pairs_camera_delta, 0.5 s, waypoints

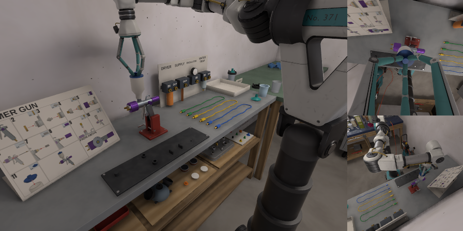R -161 -182 787, 5 88 47, 92 -22 31, 14, tips 0 -12 198, 12 8 198, -11 7 198. Base. Camera 530, -2 -89 -46

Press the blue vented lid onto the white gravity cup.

position x=-1 y=-4 z=-1 rotation rx=-0.3 ry=+0.2 rz=-0.4 grip=+17 thumb thumb_x=+0 thumb_y=-9 thumb_z=+1 index index_x=+6 index_y=+3 index_z=+0 middle middle_x=-8 middle_y=+5 middle_z=+1 | base forward=+0 left=+1 turn_left=+0.0
